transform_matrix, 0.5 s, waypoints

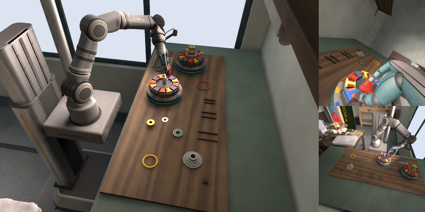R 412 202 134, 35 -24 -91, 1 -97 26, 17, tips 13 19 104, 13 59 105, 6 38 53. Base. Camera 546 -699 765, -13 71 -69, 98 18 0
matrix: 0.938 0.012 0.346 0.412 0.100 -0.966 -0.238 0.202 0.331 0.258 -0.907 0.134; gripper: 0.017; thumb: 0.013 0.019 0.104; index: 0.013 0.059 0.105; middle: 0.006 0.038 0.053
base: 0.000 0.000 0.000

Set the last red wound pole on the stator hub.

matrix: 0.944 -0.002 0.330 0.409 0.083 -0.966 -0.243 0.202 0.319 0.257 -0.912 0.124; gripper: 0.002; thumb: 0.014 0.034 0.100; index: 0.014 0.044 0.101; middle: 0.006 0.037 0.053
